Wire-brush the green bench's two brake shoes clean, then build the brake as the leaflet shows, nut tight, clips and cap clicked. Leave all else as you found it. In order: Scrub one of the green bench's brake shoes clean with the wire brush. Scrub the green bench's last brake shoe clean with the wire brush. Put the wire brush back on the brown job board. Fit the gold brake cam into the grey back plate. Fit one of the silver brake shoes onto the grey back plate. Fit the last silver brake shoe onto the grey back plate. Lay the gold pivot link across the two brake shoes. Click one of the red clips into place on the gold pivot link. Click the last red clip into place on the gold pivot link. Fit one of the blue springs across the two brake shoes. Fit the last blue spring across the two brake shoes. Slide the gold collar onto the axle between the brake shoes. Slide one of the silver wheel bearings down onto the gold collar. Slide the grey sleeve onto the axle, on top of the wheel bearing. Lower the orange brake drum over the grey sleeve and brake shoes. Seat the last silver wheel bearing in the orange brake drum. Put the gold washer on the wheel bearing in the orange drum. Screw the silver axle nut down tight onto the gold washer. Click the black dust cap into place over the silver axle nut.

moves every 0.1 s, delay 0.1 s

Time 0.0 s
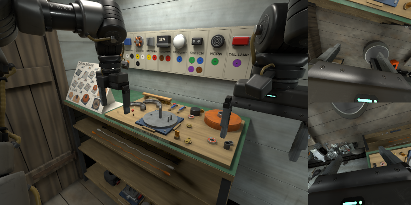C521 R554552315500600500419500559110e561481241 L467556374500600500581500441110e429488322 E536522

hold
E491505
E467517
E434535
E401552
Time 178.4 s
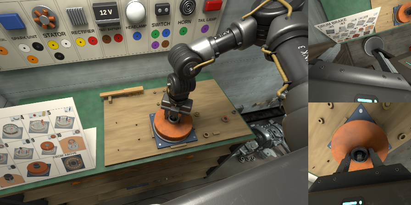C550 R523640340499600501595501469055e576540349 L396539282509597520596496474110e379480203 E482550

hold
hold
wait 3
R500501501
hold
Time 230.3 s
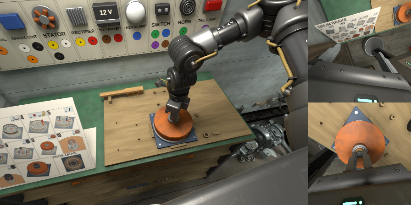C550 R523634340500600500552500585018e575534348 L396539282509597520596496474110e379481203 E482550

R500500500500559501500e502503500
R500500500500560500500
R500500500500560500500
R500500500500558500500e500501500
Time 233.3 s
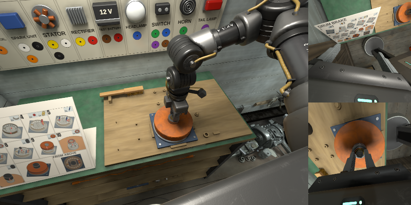C550 R523633340501600500533500405027e577538349 L396538282509597520596496474110e379480203 E482550

R500500500501441500500
R500500499500441500500e501496500
R500500500500442500500
R500500500500441500500
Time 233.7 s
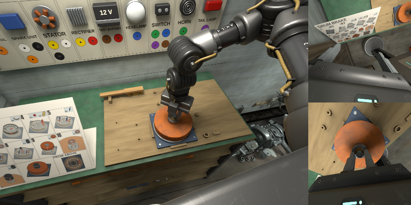C550 R523634340500600500594500465027e576537349 L396539282509597520596496474110e379481203 E482550

R500500500500441500500e499495499
R500500500500440500500
R500499500500440500500
R500499499500441500500
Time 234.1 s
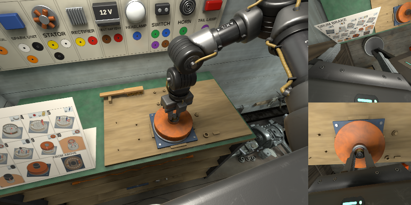C550 R523634340500600500587500549027e576535348 L396538282509597520596496474110e379480203 E482550

R500500500500441500500e498494499
R500500500500441500500
R500500500500440500500
R500500500500440500500
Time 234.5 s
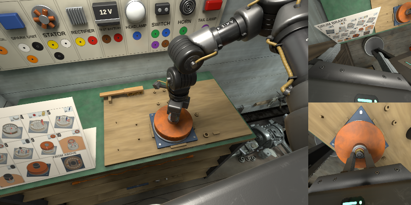C550 R523633340500600500519500598027e575533348 L396538282509597520596496474110e379480203 E482550

R500500500500441500500e500496500
R501500500500441500500
R500500500500442500500e497494499
R500500500500441500500
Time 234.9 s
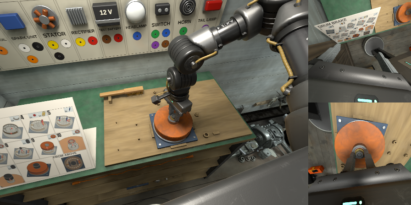C550 R523634340500600500436500577027e575532348 L396538282509597520596496474110e379480203 E482550

R500499500500445500473
R500500499500466500500
R500500500500487500500
hold
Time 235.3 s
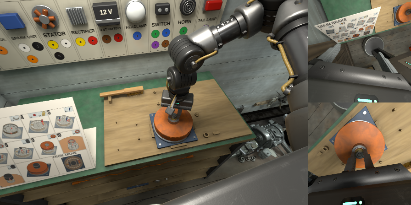C550 R523633340500600500401500516019e574531348 L396538282509597520596496474110e379480203 E482550

R500500500500504500500
R500500500500523500500
R500500500500543500500e500500500
R500500500500552500500
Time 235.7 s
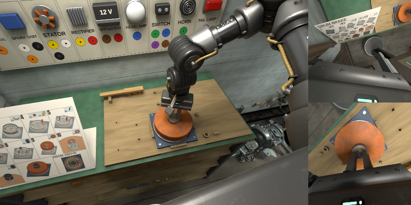C550 R523633340500600500404500527018e574531348 L396538282509597520596496474110e379480203 E482550

R500500500500555500500
R500500500500555500500
R500500500500555500500e502503501
R500500500500555501500
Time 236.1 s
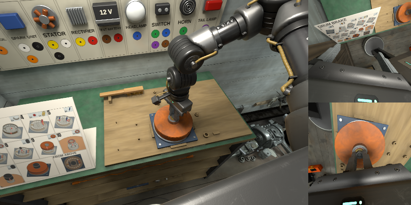C550 R523633340500600500451500587018e575532348 L396538282509597520596496474110e379480203 E482550

R500500500500555500500
R500500500500555500500e500501500
R500500500500555500500
R500500500500555500500
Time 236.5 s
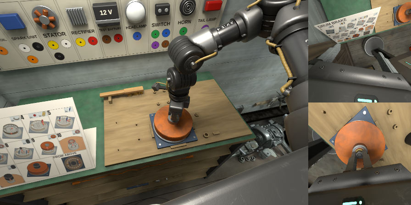C550 R523634340500600500529500596018e575534348 L396539282509597520596496474110e379481203 E482550

R500500500500555500500
R500500500500555500500e502503501
R500500500500555500500
R500500500500555500500e500501500
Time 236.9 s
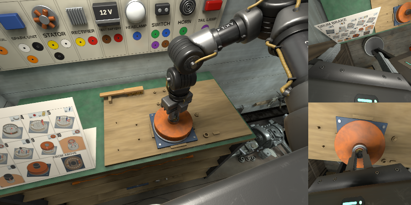C550 R523634340500600500590500544018e576536349 L396539282509597520596496474110e379480203 E482550

R500500500500555500500
R500500500500555500500
R500500500500551500500
R500500500500532500500
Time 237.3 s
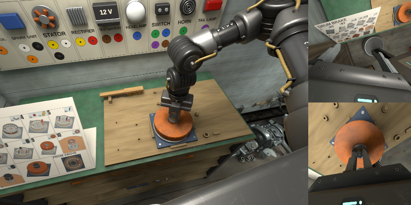C550 R523634340500600500594500466018e576537349 L396538282509597520596496474110e379480203 E482550

R500500500500512500500
hold
hold
R500500500500507500500e500497500
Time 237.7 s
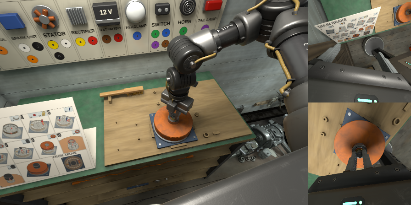C550 R523634340501600500580500440018e576538349 L396538282509597520596496474110e379480203 E482550

R500500500500514500500
R500500500500516500500
R500500500500517500500
R500500500500517500500
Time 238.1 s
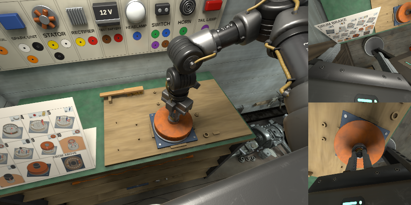C550 R523634340501600500570500429018e576537349 L396538282509597520596496474110e379480203 E482550

R500500500500518500500
R500500500500518500500
R500500500500517500500
R500500500500517500500
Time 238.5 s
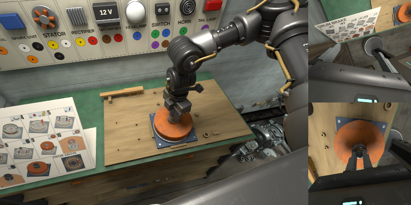C550 R523634340501600500550500413018e576538349 L396538282509597520596496474110e379480203 E482550

R500500500500517500500e500498500
R500500500500513500500
R500500500500499500500
hold
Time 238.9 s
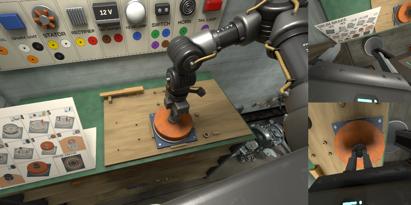C550 R523634340501600500531500405019e576538349 L396539282509597520596496474110e379480203 E482550

hold
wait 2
R500500500500502500500
R500500500500504500510
hold
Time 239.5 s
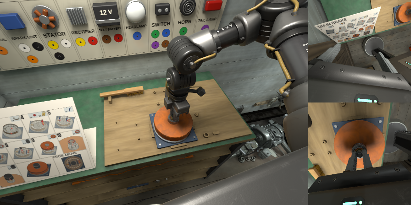C550 R523634340501600500535500406018e576538349 L396539282509597520596496474110e379480203 E482550

R500500500500503500500
hold
hold
hold
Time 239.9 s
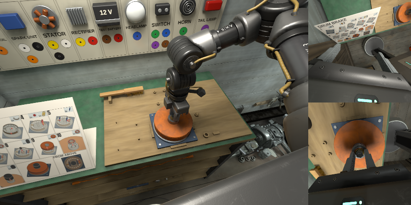C550 R523634340501600500532500405028e576538349 L396539282509597520596496474110e379480203 E482550

R501488502
R503478507
R507481521500499500500
R511492535500498500540
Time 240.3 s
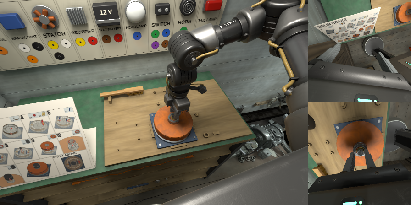C550 R523629341501600500531500405028e578535348 L396539282509597520596496474110e379480203 E482550

R515500546500498500540
R517504552500498500540
R517505553500498500540
R517504553501498500500e500501500
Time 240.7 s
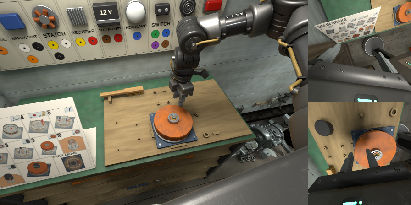C550 R529628359500600499534499406045e583535347 L396538282509597520596496474110e379480203 E482550

R517504552501498500500
R516505552501498500500
R514511547501498500500
R511518538
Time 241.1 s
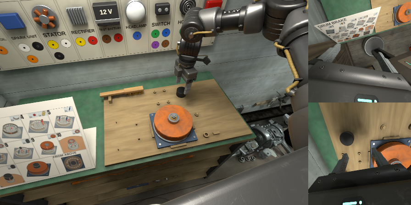C550 R536629382500600499537499407071e581537348 L396538282509597520596496474110e379480203 E482550

R507523523501499500500
R503525508
R500519501
R499511500
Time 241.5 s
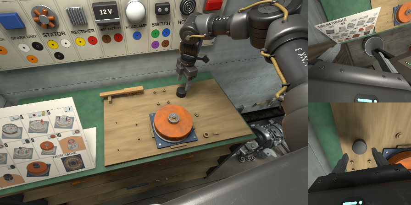C550 R540638392500600500538500408071e577543349 L396538282509597520596496474110e379480203 E482550

hold
R500501500
hold
hold
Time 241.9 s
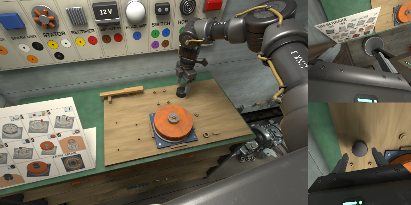C550 R539641392500600500538500408071e576545350 L396538282509597520596496474110e379480203 E482550

hold
R500507500
R500514500
R500519499
R500520500
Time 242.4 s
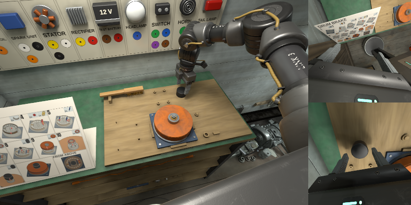C550 R539645392500600500538500408071e576547350 L396538282509597520596496474110e379480203 E482550

R500517500
R500512500
R500507500
R500504499
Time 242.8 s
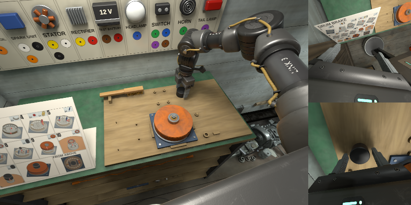C550 R539652392500600500538500408071e574552350 L396538282509597520596496474110e379480203 E482550

hold
hold
hold
R500500500500500500460
R500500500500500500460
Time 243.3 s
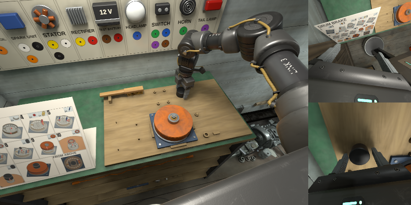C550 R539652392500600500538500408071e574553350 L396538282509597520596496474110e379480203 E482550

R500500500499500500460
R500499500500500500460
R500500500500500500490
R500500500500500500490e498496501
